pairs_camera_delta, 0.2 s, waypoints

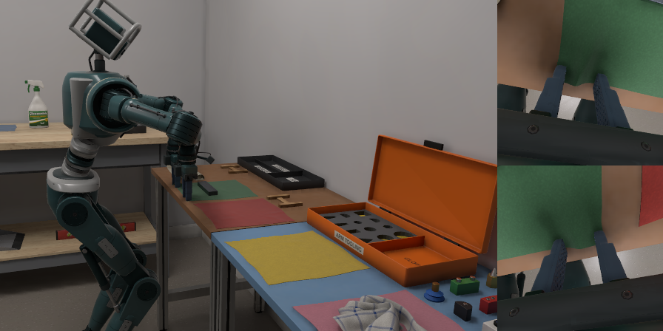R -221 108 1776, -3 97 23, 37 22 -90, 32. L -283 69 1937, -2 97 23, 38 22 -90, 32. Base. Camera 526, 3 -97 -23

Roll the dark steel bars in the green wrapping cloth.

R: position x=-1 y=+2 z=+2 rotation rx=+0.4 ry=-0.1 rz=+0.6 grip=-4 | L: position x=+1 y=+4 z=+0 rotation rx=-0.1 ry=-0.1 rz=+0.5 grip=-4 | base forward=+0 left=+0 turn_left=+0.0
